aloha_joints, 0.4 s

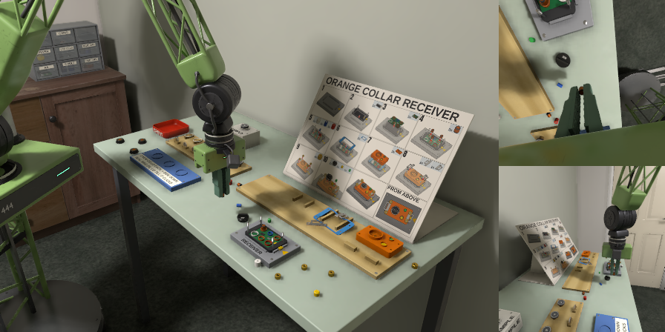R joints -7 34 122 0 24 -142, 710 79 876, 0 0 -100, -52 -85 0, 8. Torso joints 589. Camera 1069 -729 1410, -30 84 -46, 94 33 -1
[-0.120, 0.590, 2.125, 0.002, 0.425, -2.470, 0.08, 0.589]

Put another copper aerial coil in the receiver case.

[-0.053, 0.646, 1.935, 0.002, 0.560, -2.537, 0.00, 0.589]
